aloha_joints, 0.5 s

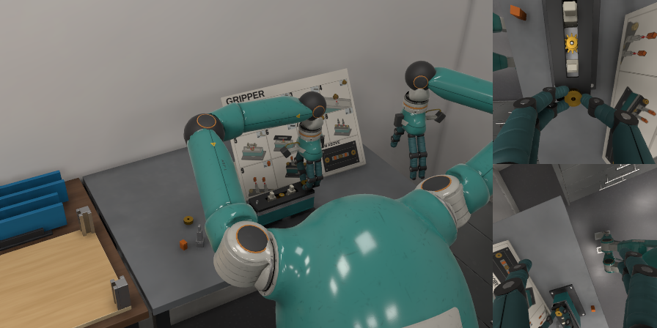R joints 101 109 -38 130 124 -103 -114, 337 -314 188, -1 0 -100, -98 18 1, 126, tips 0 -75 146, 12 74 147, -12 74 147. L joints 135 31 -82 90 -73 87 89, 448 -86 96, 0 0 -100, 100 4 0, 15, tips 0 16 144, 12 -17 146, -12 -15 146. Torso joints 344. Base. Camera -696 543 1060, 76 -30 -57, -37 -93 0
[2.356, 0.535, -1.431, 1.563, -1.283, 1.513, 1.562, 0.12, 0.000, 0.016, 0.144, 0.012, -0.017, 0.146, -0.012, -0.015, 0.146, 1.762, 1.902, -0.656, 2.277, 2.164, -1.799, -1.987, 1.00, 0.000, -0.075, 0.146, 0.012, 0.074, 0.147, -0.012, 0.074, 0.147, 0.344, 0.000, 0.000, 0.000]

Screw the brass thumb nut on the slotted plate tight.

[2.289, 0.523, -1.338, 1.564, -1.348, 1.585, 0.508, 0.00, 0.000, -0.008, 0.132, 0.012, 0.004, 0.137, -0.012, 0.004, 0.138, 1.761, 1.900, -0.657, 2.278, 2.163, -1.799, -1.985, 1.00, 0.000, -0.075, 0.146, 0.012, 0.074, 0.147, -0.012, 0.074, 0.147, 0.344, 0.000, 0.000, 0.000]
